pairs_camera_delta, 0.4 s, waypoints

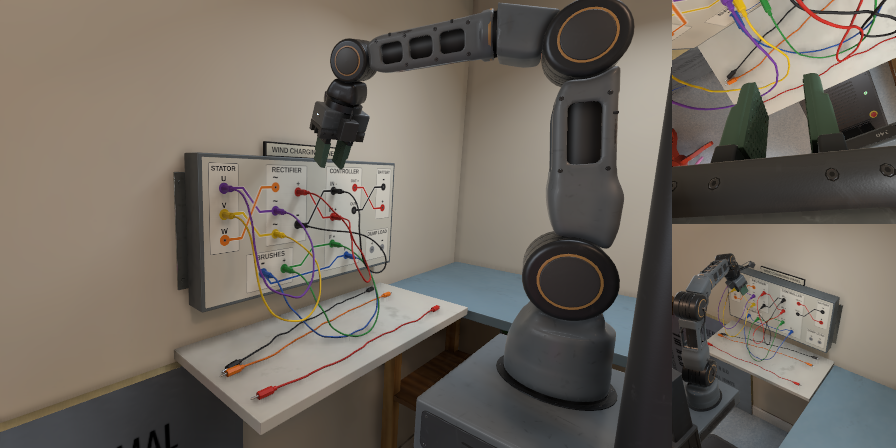R -12 -131 746, -25 83 50, 88 -2 47, 31. Base. Camera 378, 3 -99 -15

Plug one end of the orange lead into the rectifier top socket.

position x=+114 y=+61 z=+70 rotation rx=-1.8 ry=+17.8 rz=+3.8 grip=+3 | base forward=+0 left=+0 turn_left=+0.0
